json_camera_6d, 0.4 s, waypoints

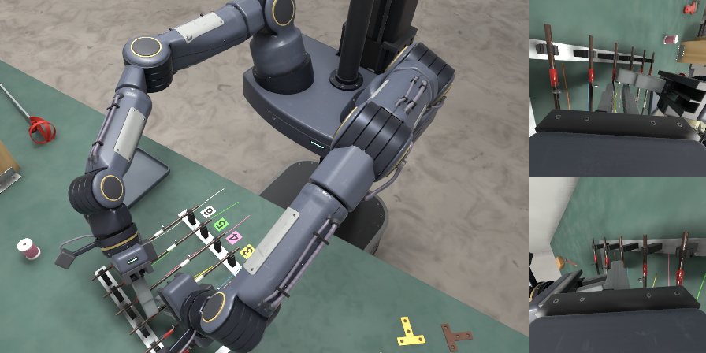R -202 232 724, 34 92 19, -49 0 87, 0. L -173 225 730, -59 14 79, -49 -85 -21, 16. Camera 1579, 1 -62 -79
{"right": {"position": [-0.202, 0.232, 0.724], "rotation": [-0.800, 0.390, -0.456, -0.495, 0.001, 0.869], "gripper": 0.000}, "left": {"position": [-0.173, 0.225, 0.730], "rotation": [-0.642, 0.510, -0.572, -0.487, -0.848, -0.210], "gripper": 0.016}}

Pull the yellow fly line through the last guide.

{"right": {"position": [-0.203, 0.233, 0.722], "rotation": [-0.799, 0.383, -0.464, -0.500, 0.005, 0.866], "gripper": 0.000}, "left": {"position": [-0.155, 0.220, 0.708], "rotation": [-0.640, 0.494, -0.589, -0.475, -0.856, -0.202], "gripper": 0.056}}
